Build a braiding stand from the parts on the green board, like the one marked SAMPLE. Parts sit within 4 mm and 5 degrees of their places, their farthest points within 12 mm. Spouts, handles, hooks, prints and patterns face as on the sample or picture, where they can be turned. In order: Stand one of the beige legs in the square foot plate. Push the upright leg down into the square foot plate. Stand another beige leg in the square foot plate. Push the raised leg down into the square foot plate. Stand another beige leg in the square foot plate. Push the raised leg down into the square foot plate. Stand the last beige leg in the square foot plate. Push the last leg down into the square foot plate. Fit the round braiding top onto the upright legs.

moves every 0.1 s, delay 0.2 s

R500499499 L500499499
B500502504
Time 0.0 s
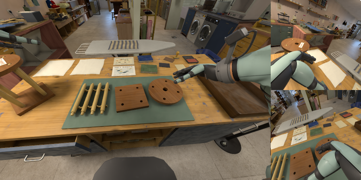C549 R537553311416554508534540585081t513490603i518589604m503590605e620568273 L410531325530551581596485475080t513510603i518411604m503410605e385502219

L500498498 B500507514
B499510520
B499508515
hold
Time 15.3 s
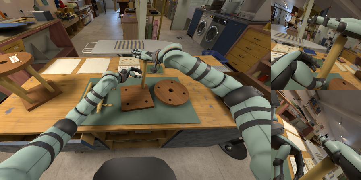C549 R507574364469588535441453566024t546587562i522619584m503629586e595565296 L506588359592538507506506400032t513484604i518439606m503439605e421601280

R500508499 L456502488521522524500e464475496
R500508499 L459504486521523525500
R501507500 L461504485521523525500
R501508500i500500499 L462504485521523525500
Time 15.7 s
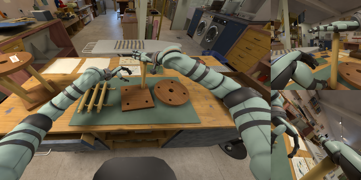C549 R507576364469589535441453566024t546587562i522619584m503629586e595566296 L487590354576565498472530409043t513489604i518433606m503433605e402588279

R500510500 L461506485521523525500
R500511500 L461508486520523525500
R500512501i500500499 L462510487519524525500
R500513502i501503496 L465514488519524524500
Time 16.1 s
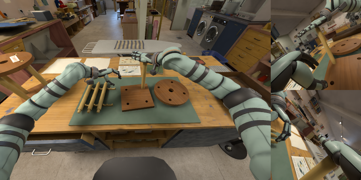C549 R507576364469589535441454566023t546587562i522618585m503629586e595567297 L469593348546589502432536436043t513489604i518433606m503433605e392582276

R501514503 L469518489519523523500
R501515503 L475522492516520521500
L481524496513517517500
Ri500503496 L487523498511513513500
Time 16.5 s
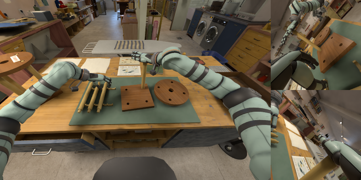C549 R507576364470589535440454566023t546587562i522617586m503629586e595567297 L452600343515597520406520474043t513489604i518433606m503433605e386579271

L492519499508509510500
R500515502 L497511500504504506500
hold
hold
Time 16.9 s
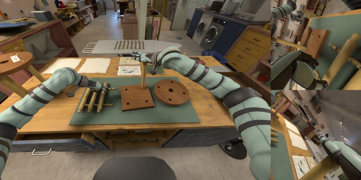C549 R507576364471589535440455566024t546587562i522618585m503629586e595566298 L445610342501594535400502496043t513489604i518433606m503433605e385582268

hold
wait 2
L501500503
hold
hold
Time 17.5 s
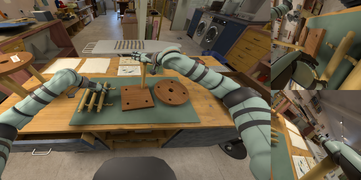C549 R507576364471589534440455566024t546587562i522618584m503629586e595566298 L445611342499593536400500497043t513489604i518433606m503433605e385582268

hold
R501509502 L501507501t500494500i500505499m500504500
R501503501 L501515501i500505499
R500498501 L501516500i500505500m500504500
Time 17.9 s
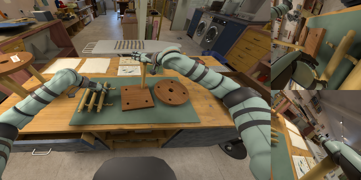C549 R507576364471589534440455566024t546587562i522618584m503629586e595566298 L445611342499593536400500497043t513489604i518433606m503433605e385582268

R500493500 L501512499t500496500i500504500m500504500
R501483499 L501506498t500496500i500504500m500504500
R501473497 L500502498i500504500m500504500
R500470497501500501500 L500500498t500496500i500504500m500504500
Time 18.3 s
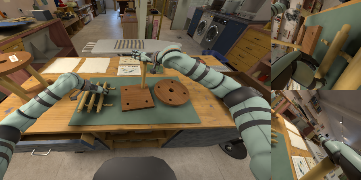C549 R506575363470589534440454566024t546587562i522618584m503629586e595565296 L445618341499594535400500497032t513483604i518438605m503438605e386585265

R500472498 Lt500496500i500504500m500504500
R501483499 L501500499t500496500i500504500m500504500
R501494500 Lt500496500i500504500m500504500
Lt500501500i500499500m500502500
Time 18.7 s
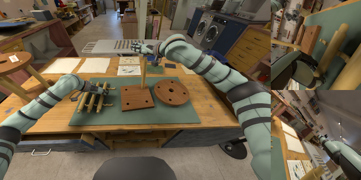C549 R506564363469588535441453566024t546587562i522619584m503629586e595559298 L445619341499593536400500497023t513479604i518443605m503443605e386586265

Lt500495499i500502500m501500500
Lt501489497i499505498m500502499
Lt501484495i499509497m500503498
Ri500500499 Lt501486496m500504498
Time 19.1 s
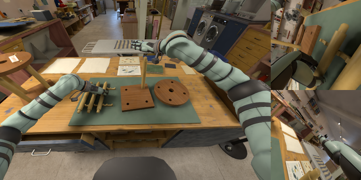C549 R507562363469588535441453566024t546587562i522619584m503629586e595559298 L445619341499593536400500497021t513478605i518444605m503444605e386586265

L500499499t501486496i500509497m500505498
L500499498i500509498
R502499499i500500499 L500499497
Ri501503496
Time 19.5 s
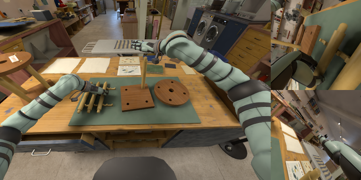C549 R507562363469588535441453566023t546587562i522617586m503629586e595559298 L445619341499593536400500497019t513476604i518445605m503445604e386586265

hold
R500499499 L500499499
hold
R498499498i500503496 L500493499499500499500
R495497498 L500482499498498497500
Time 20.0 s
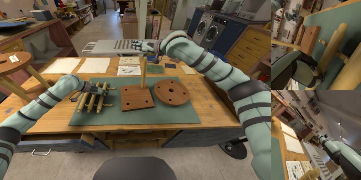C549 R507563363469588535441453566023t546587562i522617585m503629586e595559297 L445619341499593536400500497018t513476604i518445605m503445604e386586265

R492496497 L500469500495493494500
R489496496 L500456501489486488500
R487496496 L503453502485479483500e496484506
R486495496 L509459504483474480500
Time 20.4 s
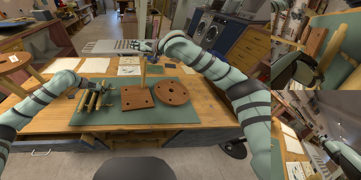C549 R504562363469588535441453566024t546587562i522618585m503629586e594558298 L445610341503595530401507489019t513476604i518445605m503445604e384582265

R485495495 L514467507482472479500
R484495495 L519474509482472478500
R484495496 L522480510482472477500
R486495496 L524484510483473476500
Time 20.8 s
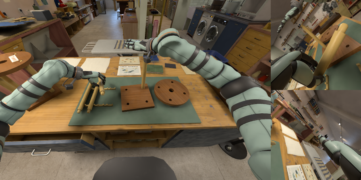C549 R498560361469588535441453566024t546587562i522618585m503629586e589557300 L450593343525596510419527448019t513476604i518445605m503445604e383576267

R487494496 L525486511483475474500
R489495496 L524488511483477472500
R490496496 L525490511482479472500
R492496497 L526491511482480472500
